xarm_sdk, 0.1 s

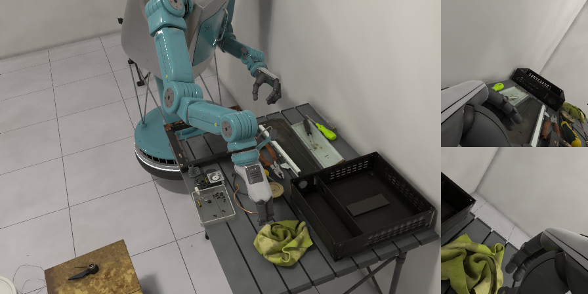R 646 -650 105, -1 3 -100, 63 -78 -3, 20, tips 15 29 124, 21 65 125, 4 64 125. L 440 -126 73, 3 -95 -31, -100 -3 0, 32, tips 15 -23 124, 21 -70 126, 4 -70 125. Camera 947 -1327 906, -39 68 -62, 90 43 -10
right.set_servo_cartesian([645.5, -650.1, 104.7, -178.5, -0.6, 39.0])
right.set_gripper_position(177)
right.move_thumb(15.2, 29.2, 124.4)
right.move_index(21.5, 64.7, 125.1)
right.move_middle(4.1, 63.7, 125.3)
left.set_servo_cartesian([440.0, -125.7, 73.1, 179.4, -72.0, -87.5])
left.set_gripper_position(281)
left.move_thumb(15.2, -23.4, 124.3)
left.move_index(20.7, -69.8, 125.5)
left.move_middle(4.1, -70.3, 125.2)

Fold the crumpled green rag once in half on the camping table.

right.set_servo_cartesian([659.5, -638.6, 96.7, -179.1, -1.0, 29.6])
right.set_gripper_position(151)
right.move_thumb(15.2, 30.2, 124.4)
right.move_index(20.5, 64.7, 125.1)
right.move_middle(4.1, 62.7, 125.3)
left.set_servo_cartesian([440.0, -125.6, 73.1, 179.4, -72.0, -87.5])
left.move_thumb(15.1, -23.5, 124.3)
left.move_middle(4.1, -70.9, 125.5)
